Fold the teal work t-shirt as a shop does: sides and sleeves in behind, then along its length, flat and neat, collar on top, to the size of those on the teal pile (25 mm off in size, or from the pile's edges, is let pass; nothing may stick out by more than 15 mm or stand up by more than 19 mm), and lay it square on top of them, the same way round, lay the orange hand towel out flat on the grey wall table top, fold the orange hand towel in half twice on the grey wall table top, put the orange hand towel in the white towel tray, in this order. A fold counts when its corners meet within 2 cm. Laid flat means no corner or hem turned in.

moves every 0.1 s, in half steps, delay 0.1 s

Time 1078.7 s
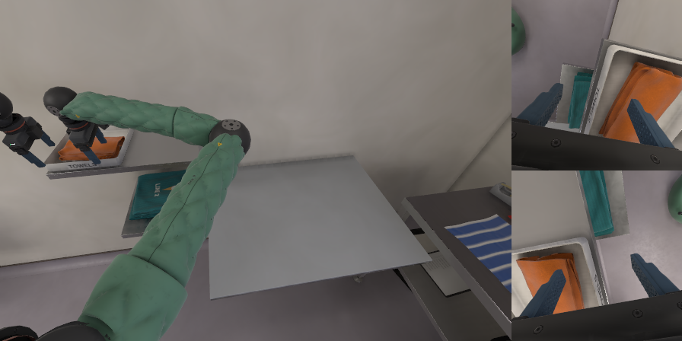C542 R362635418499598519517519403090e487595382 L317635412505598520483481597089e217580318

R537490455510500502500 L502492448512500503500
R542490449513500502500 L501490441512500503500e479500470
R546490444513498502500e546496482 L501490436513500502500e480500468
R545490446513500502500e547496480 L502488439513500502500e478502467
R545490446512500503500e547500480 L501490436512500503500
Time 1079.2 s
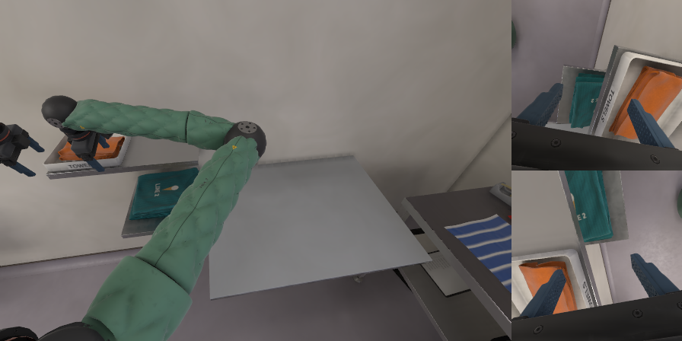C542 R372633406497596529517529406090e500594377 L316633398503595530483470594089e210579308

R544492445512500503500 L502492439512500503500
R540492453510500502500 L502492448512500503500
R533494463509500500500e525528490 L503492457510500502500
R524494472506500501500e513548495 L501492465506500501500
R519496478504500500500e507556499 L501496474504500500500
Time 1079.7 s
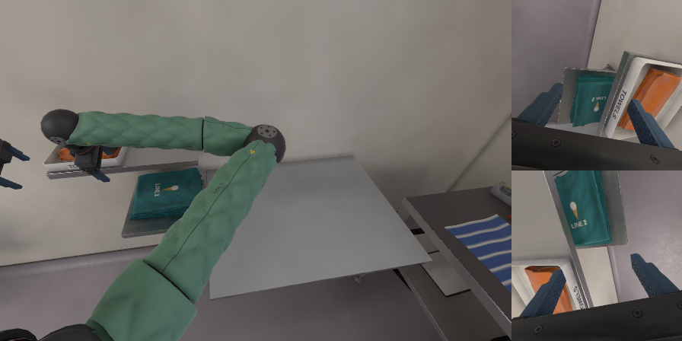C542 R381631394495592539516539409090e509598373 L316631385500592540484460590089e206580300

Re502536501 L502496487
R505500494502500501500
L504496497
hold
hold
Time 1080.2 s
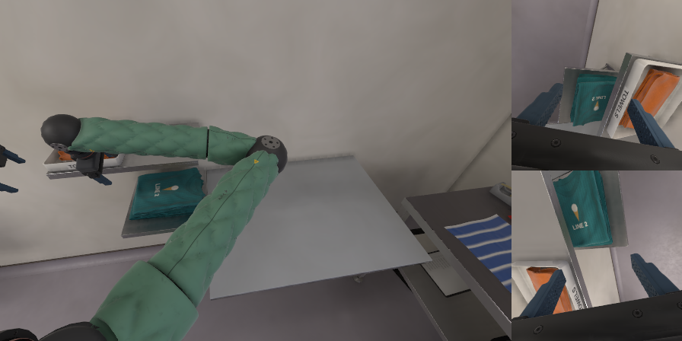C542 R383631392495591541516541410090e510602373 L316631383501591541484459590089e205580299

hold
hold
hold
hold
hold
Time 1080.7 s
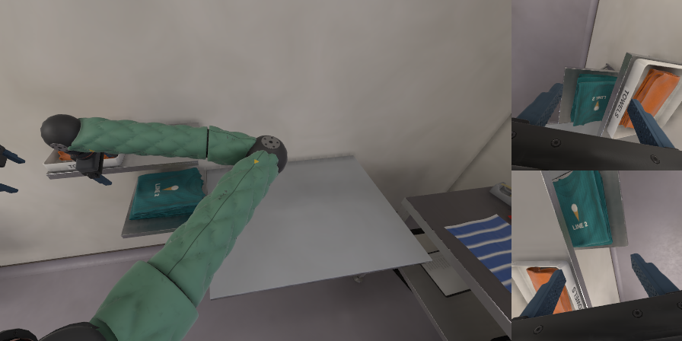C542 R383631392495591541516541410090e510602373 L316631383501591541484459590089e205580299

hold
hold
hold
